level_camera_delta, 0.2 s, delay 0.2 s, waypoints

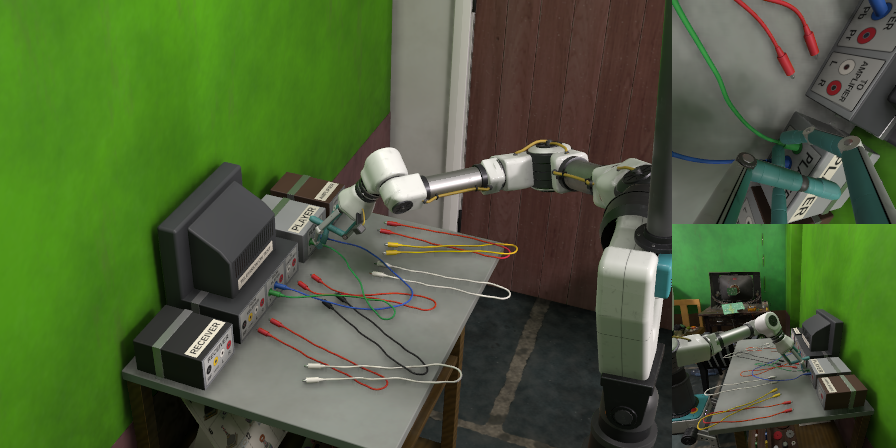R -49 1409 2000, -50 83 24, -75 -56 35, 34, tips 0 53 154, 8 -3 197, -8 -3 197. Base. Camera 1454, -1 56 83, 100 1 0

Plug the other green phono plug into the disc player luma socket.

R486498506500500501490i483503496m516504496 B499500500
